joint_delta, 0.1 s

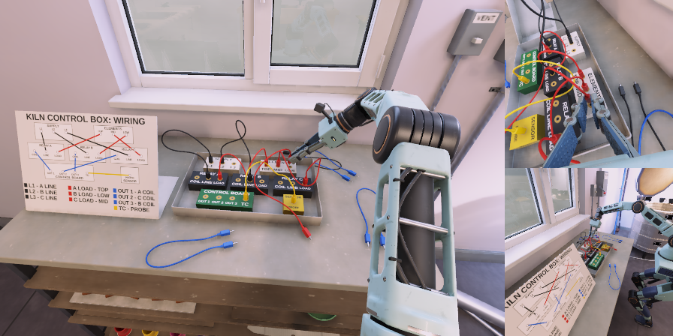R joints 13 57 4 54 39 78 -107, 695 53 83, 6 66 -74, 99 -10 -1, 11. Torso joints 242. Base. Camera 5 142 589, 77 6 -63, 8 -100 0

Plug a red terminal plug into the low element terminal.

R504499502509501493491489 B500500500
